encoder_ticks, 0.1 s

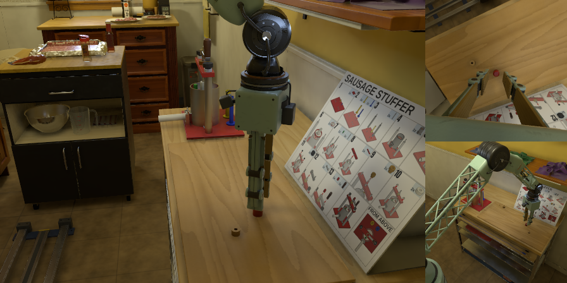R joints 17 48 88 0 44 13, 867 -252 934, 0 0 -100, 50 87 0, 44. Torso joints 147. Base. Camera 656 -946 1378, 14 90 -41, 99 -16 -1
2239,2594,3044,2048,2553,2197,44,147,0,0,2048

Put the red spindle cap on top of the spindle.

2239,2595,3045,2048,2551,2197,44,147,0,0,2048
